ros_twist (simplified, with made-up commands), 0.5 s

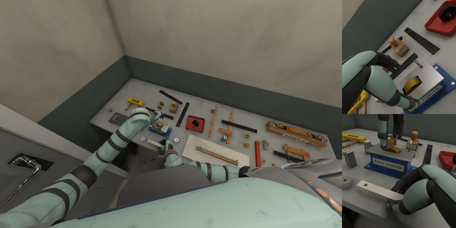R 312 -6 17, 37 53 -77, 82 -57 1, 15, tips 13 23 105, 18 51 106, 4 49 105. L 417 -17 88, 0 -4 -100, -83 56 -2, 66, tips 13 0 104, 18 -78 105, 3 -79 105. Base. Head -12 53. Camera 75 -15 644, 57 -12 -81, -20 -98 0

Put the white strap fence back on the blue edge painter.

right_twist: {linear: {x: 0.001, y: 0.001, z: 0.047}, angular: {x: 0.00, y: 0.00, z: 0.00}}
right_gripper: {position: 0.000}
right_thumb: {thumb_x: 0.002, thumb_y: 0.023, thumb_z: -0.008}
right_index: {index_x: -0.001, index_y: -0.016, index_z: -0.005}
right_middle: {middle_x: 0.001, middle_y: -0.003, middle_z: -0.004}
left_twist: {linear: {x: -0.063, y: 0.140, z: 0.035}, angular: {x: -0.19, y: 0.22, z: -0.38}}
left_gripper: {position: 0.067}
left_thumb: {thumb_x: 0.000, thumb_y: 0.000, thumb_z: 0.000}
left_index: {index_x: 0.000, index_y: 0.000, index_z: 0.000}
left_middle: {middle_x: 0.000, middle_y: 0.000, middle_z: 0.000}
cmd_vel: {linear: {x: 0.000, y: 0.000}, angular: {z: 0.000}}
head: {pan: 0.00, tilt: 0.00}
